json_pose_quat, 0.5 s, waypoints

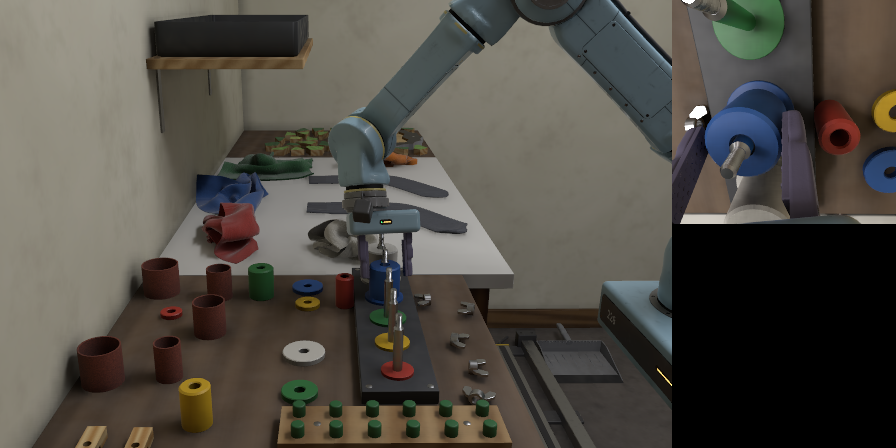R 577 -7 65, -5 34 -94, 99 12 0, 53. Base. Camera 635 910 444, -1 -95 -32, -100 1 0
{"arm": {"position": [0.577, -0.007, 0.065], "rotation": [0.131, -0.652, -0.738, -0.113], "gripper": 0.053}, "base": [0.000, 0.000, 0.000]}

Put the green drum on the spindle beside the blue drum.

{"arm": {"position": [0.607, -0.018, 0.145], "rotation": [0.115, -0.696, -0.699, -0.117], "gripper": 0.052}}
